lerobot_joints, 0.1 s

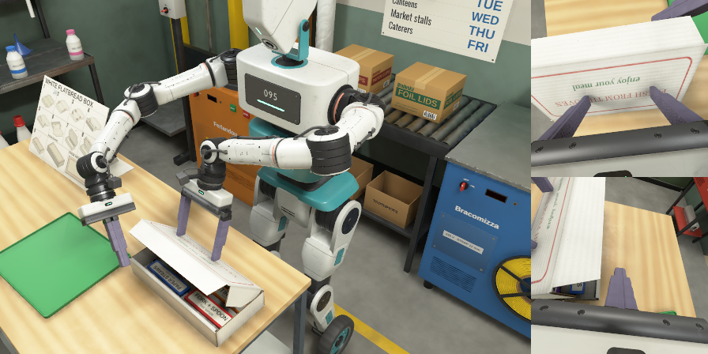R joints 80 26 -87 59 -68 54 -63, 647 -56 926, 21 61 -77, 98 -13 17, 0. L joints 104 20 -110 106 78 -71 -90, 489 51 946, 35 0 -94, 1 -100 1, 124. Torso joints 385. Base. Camera 988 764 1784, -59 -55 -59, -68 74 -2
{"right_j1.pos": 79.9, "right_j2.pos": 26.1, "right_j3.pos": -87.5, "right_j4.pos": 59.5, "right_j5.pos": -68.1, "right_j6.pos": 53.7, "right_j7.pos": -63.1, "right_grip.pos": 0, "left_j1.pos": 104.4, "left_j2.pos": 20.4, "left_j3.pos": -110.0, "left_j4.pos": 106.1, "left_j5.pos": 78.1, "left_j6.pos": -70.6, "left_j7.pos": -90.5, "left_grip.pos": 97, "t1.pos": 385.3, "forward.pos": 0.0, "left.pos": 0.0, "turn_left.pos": 0.0}

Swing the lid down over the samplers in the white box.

{"right_j1.pos": 88.0, "right_j2.pos": 29.4, "right_j3.pos": -95.9, "right_j4.pos": 76.1, "right_j5.pos": -83.2, "right_j6.pos": 43.7, "right_j7.pos": -39.9, "right_grip.pos": 0, "left_j1.pos": 103.9, "left_j2.pos": 20.1, "left_j3.pos": -110.4, "left_j4.pos": 105.4, "left_j5.pos": 77.6, "left_j6.pos": -70.3, "left_j7.pos": -91.2, "left_grip.pos": 97, "t1.pos": 385.2, "forward.pos": 0.0, "left.pos": 0.0, "turn_left.pos": 0.0}
